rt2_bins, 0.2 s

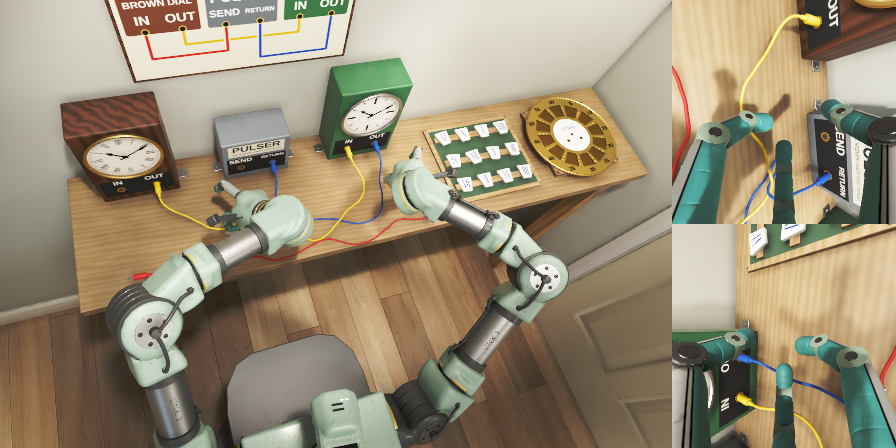R 551 -371 87, 56 -38 -74, -60 43 -67, 38, tips 0 -39 147, 18 11 147, -18 10 147. L 557 50 89, 59 33 -73, 63 37 68, 44, tips 0 48 147, 18 -11 146, -18 -10 146. Base. Camera 87 99 995, 37 -26 -89, -30 -94 14

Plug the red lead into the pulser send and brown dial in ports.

0 121 124 127 138 141 107 186 128 128 128 128 128 128 128 128 128 123 146 127 118 143 150 177 128 128 128 128 128 128 128 128 128 128 128 128
